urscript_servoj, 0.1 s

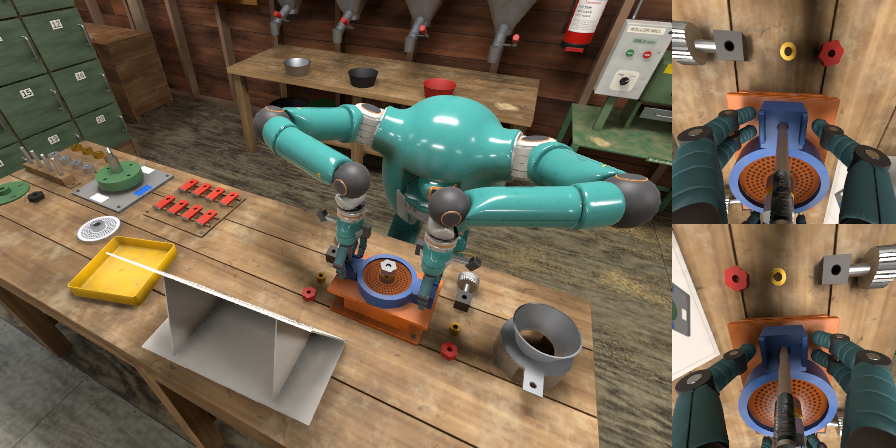R joints 126 58 -82 102 106 -88 -109, 495 -96 106, -1 0 -100, -100 0 1, 62, tips 0 -40 145, 12 38 146, -12 38 146. L joints 129 58 -86 102 -73 85 70, 496 94 104, 0 0 -100, 100 0 0, 61, tips 0 40 146, 12 -38 147, -12 -39 147. Torso joints 372. Base. Camera 1025 134 726, -68 -34 -66, -44 90 -1
servoj([2.2030, 1.0139, -1.4339, 1.7756, 1.8439, -1.5395, -1.9029]) # right
rq_move(130) # right
set_thumb([0.000, -0.040, 0.145]) # right
set_index([0.012, 0.038, 0.146]) # right
set_middle([-0.012, 0.038, 0.146]) # right
servoj([2.2519, 1.0117, -1.5048, 1.7767, -1.2759, 1.4902, 1.2278]) # left
rq_move(131) # left
set_thumb([0.000, 0.040, 0.146]) # left
set_index([0.012, -0.038, 0.147]) # left
set_middle([-0.012, -0.039, 0.147]) # left
set_torso([0.372])
set_base([0.000, 0.000, 0.0000])

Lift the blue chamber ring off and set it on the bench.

rq_move(151) # right
set_thumb([0.000, -0.035, 0.145]) # right
set_index([0.012, 0.033, 0.146]) # right
set_middle([-0.012, 0.033, 0.146]) # right
rq_move(151) # left
set_thumb([0.000, 0.035, 0.146]) # left
set_index([0.012, -0.033, 0.147]) # left
set_middle([-0.012, -0.034, 0.147]) # left
set_base([0.000, 0.000, -0.0003])
